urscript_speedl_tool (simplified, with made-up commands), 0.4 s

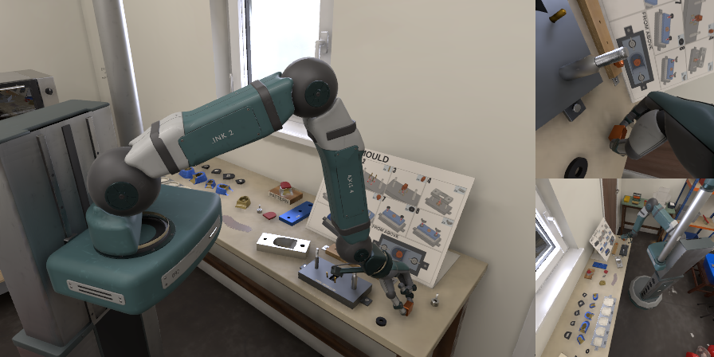R 319 661 686, 37 87 -34, 69 0 73, 13, tips 16 26 124, 15 65 125, 6 44 68. Base. Camera 682, -1 43 90, 100 2 0

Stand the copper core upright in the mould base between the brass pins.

speedl(in_tool([-0.003, 0.000, 0.001, 0.20, 0.43, 0.41]), a=5)
rq_move(255)
set_thumb([0.000, 0.000, 0.000])
set_index([0.001, 0.004, 0.000])
set_middle([0.000, 0.000, 0.000])
set_base([0.000, 0.000, 0.000])
